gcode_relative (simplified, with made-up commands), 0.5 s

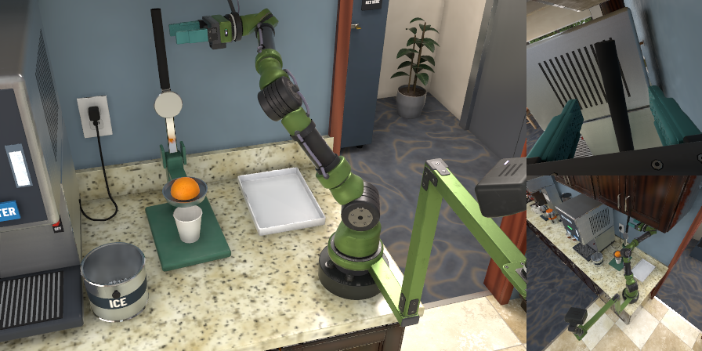R 337 -389 512, 100 6 0, 6 -99 -14, 74. Camera 490 976 1040, -21 -79 -57, -97 26 0

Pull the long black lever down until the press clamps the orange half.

G91 G1 X51.5 Y4.3 Z0.4 A0.1 B0.1 C0.1 S25.6
